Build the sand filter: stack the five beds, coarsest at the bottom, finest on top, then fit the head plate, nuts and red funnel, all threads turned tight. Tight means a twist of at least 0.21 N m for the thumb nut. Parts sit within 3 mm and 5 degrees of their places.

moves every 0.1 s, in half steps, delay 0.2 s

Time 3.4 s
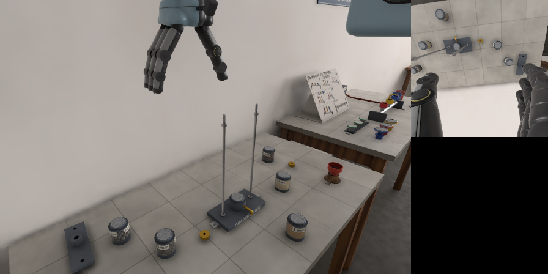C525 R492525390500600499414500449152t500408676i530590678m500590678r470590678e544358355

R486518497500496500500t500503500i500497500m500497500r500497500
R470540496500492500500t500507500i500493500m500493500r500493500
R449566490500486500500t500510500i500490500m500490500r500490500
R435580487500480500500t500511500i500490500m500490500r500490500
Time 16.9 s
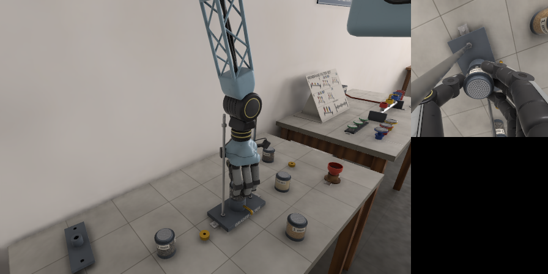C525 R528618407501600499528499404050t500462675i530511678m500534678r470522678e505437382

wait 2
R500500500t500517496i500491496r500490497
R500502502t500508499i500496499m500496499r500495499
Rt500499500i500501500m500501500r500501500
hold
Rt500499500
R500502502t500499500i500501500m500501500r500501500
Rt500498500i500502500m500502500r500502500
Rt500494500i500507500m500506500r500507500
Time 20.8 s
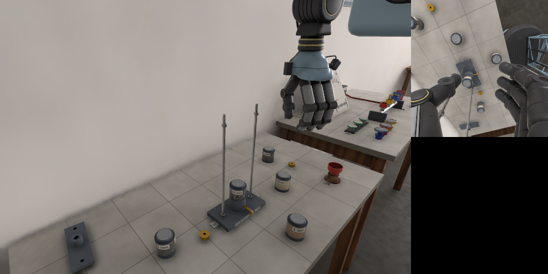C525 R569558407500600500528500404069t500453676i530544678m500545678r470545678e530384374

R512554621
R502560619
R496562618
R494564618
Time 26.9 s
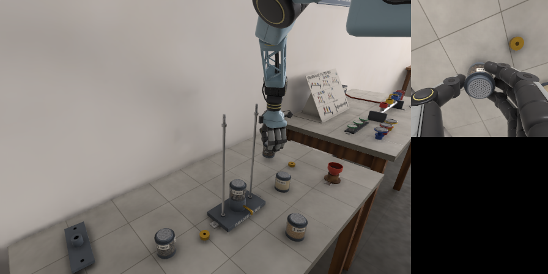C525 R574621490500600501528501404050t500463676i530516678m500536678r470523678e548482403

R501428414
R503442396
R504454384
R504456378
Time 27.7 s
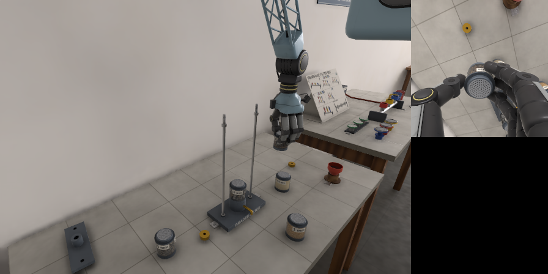C525 R575595452500600501528501404050t500463676i530516678m500536678r470523678e532434398

R496456375
R490456377
R478456380498502502500
R466454383
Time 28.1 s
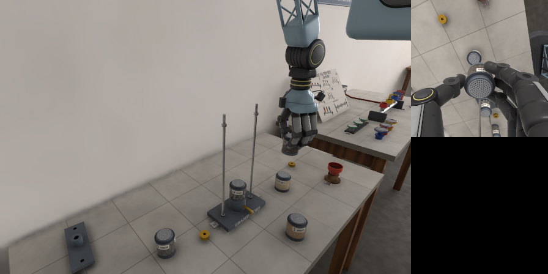C525 R575586427501600501528501404050t500463676i530516678m500536678r470523678e535415394

R449456387
R435458394
R417462409
R408466428
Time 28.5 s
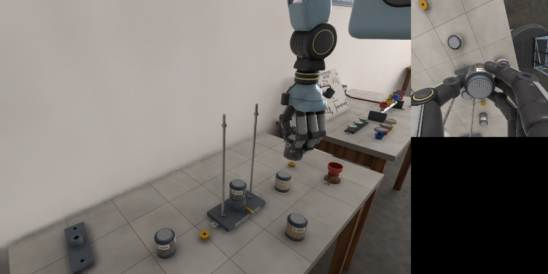C525 R567577404500600501527501404050t500463676i530516678m500536678r470523678e538398387

R405472456
R415482489
R422486516e484484479
R431492534e454500472
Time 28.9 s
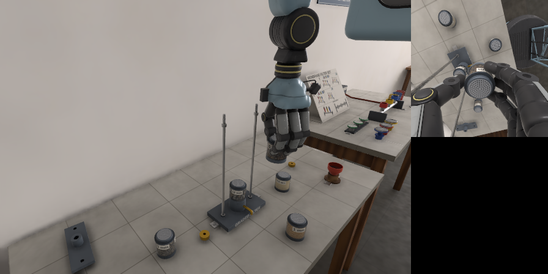C525 R548570392500600501527501404050t500463676i530516678m500536678r470523678e527389376

R436494543
R442498547
R452510550
R460528547
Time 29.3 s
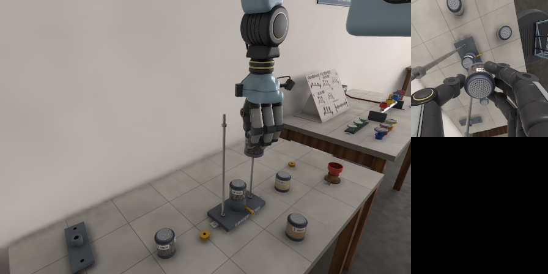C525 R535569399500600500527500404050t500463676i530516678m500536678r470523678e519388370

R473558534
R484586519
R497600508
R500596502
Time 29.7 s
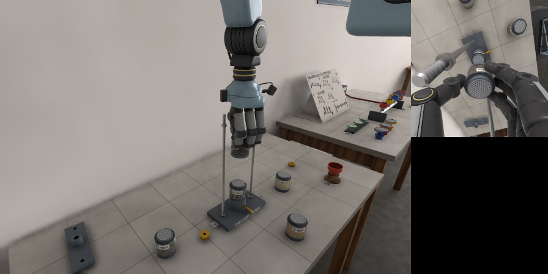C525 R527577407500600500527500404050t500463676i530516678m500536678r470523678e508397369

R500576500
R500552498
R500526500
hold
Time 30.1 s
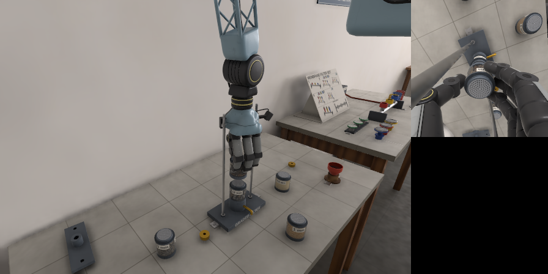C525 R527595407500600500527500404050t500463676i530516678m500536678r470523678e511413380

hold
R500498500
hold
R502508500
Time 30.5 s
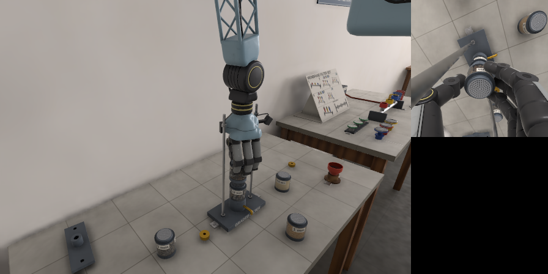C525 R527597407500600500527500404050t500463676i530516678m500536678r470523678e513416382

R502516500498500498500
R502524500
R498524500
R500520500500500498500
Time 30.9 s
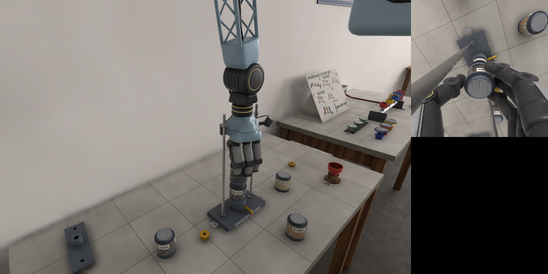C525 R527600407501600499527499404050t500463676i530516678m500536678r470523678e513418383

R502514500
R500510500
hold
hold
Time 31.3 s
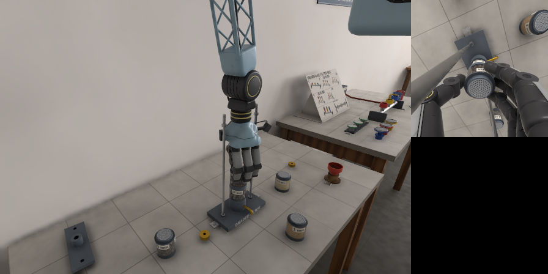C525 R527604407502600499527499404050t500463676i530516678m500536678r470523678e510422383

hold
R500498500
hold
R500500500
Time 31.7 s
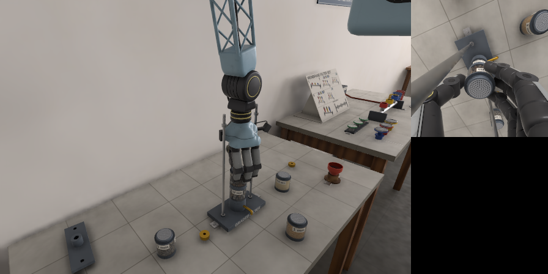C525 R527604407502600499527499404050t500463676i530516678m500536678r470523678e511422383

hold
R500498500
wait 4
R500500500t500511498i500494498m500493499r500494499
R500502500t500501500i500499500m500499500r500499500
Rt500499500i500501500m500501500r500501500
hold
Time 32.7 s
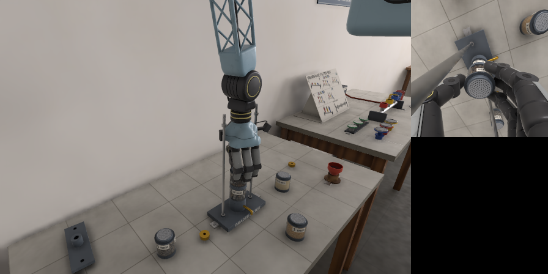C525 R527604407502600499527499404050t500463676i530516678m500536678r470523678e511422383

Rt500499500i500501500m500501500r500501500
Ri500501500m500501500r500501500
R500502500t500496500i500505500m500505500r500505500
Rt500491500i500514500m500508500r500514500
Rt500487500i500522499m500510500r500520500
Rt500490500i500521500m500508500r500518500
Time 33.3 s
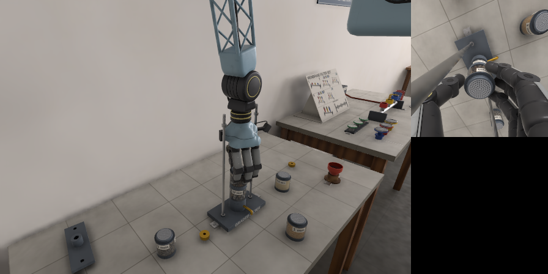C525 R527604407502600499527499404057t500459676i530520678m500540678r470527678e511422383

Rt500495500i500516500m500504500r500510500
Rt500499500m500501500r500503500
Rt500502500m500499500
Rt500503500m500498500
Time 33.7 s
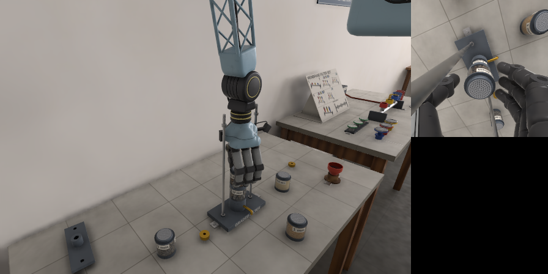C525 R527604407502600499527499404076t500449676i530542678m500548678r470545678e511423383

R500488500m500497500
R500466500t500503500m500497500
R500436500
R500404498
R500386498
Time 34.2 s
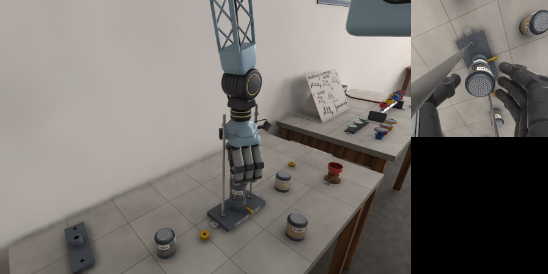C525 R527601408502600499527499404071t500452676i530544678m500546678r470545678e510420382

R500382496
R509396489
R520422476
R534452457
